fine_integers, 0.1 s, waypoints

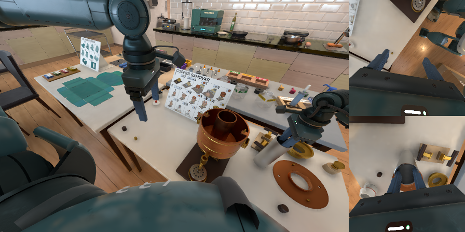R 518 -289 194, 0 0 -100, 100 -4 0, 32. L 330 200 379, 0 0 -100, -99 -15 0, 90. Base. Head 22 45. Camera 105 30 604, 66 26 -70, 37 -93 0
51786,-28933,19350,22645,21740,63,3179,33001,19982,37886,23782,-20436,9,8989,0,0,0,3806,7800

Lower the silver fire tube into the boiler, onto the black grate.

51804,-28940,22515,22674,21747,-16,3472,33001,19980,37886,23782,-20437,7,8989,16,0,4,3806,7800
